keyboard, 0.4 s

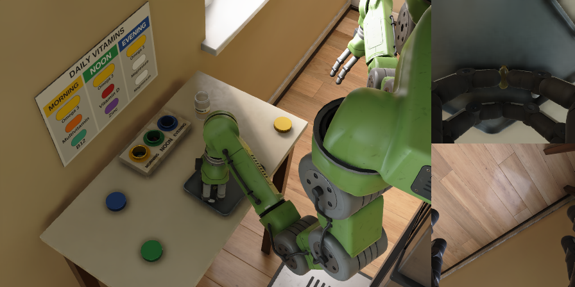R 450 1152 1158, 0 100 0, -93 0 -38, 126, tips 18 -74 147, 18 74 147, -18 74 147, -18 -74 147. L -14 1137 703, -10 99 0, 7 0 -100, 4, tips 18 10 130, 18 -10 130, -18 -6 130, -18 6 130. Base. Camera 1144, 0 80 60, 100 0 0

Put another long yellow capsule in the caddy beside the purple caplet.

L> a35 r29 w32 j2 x4
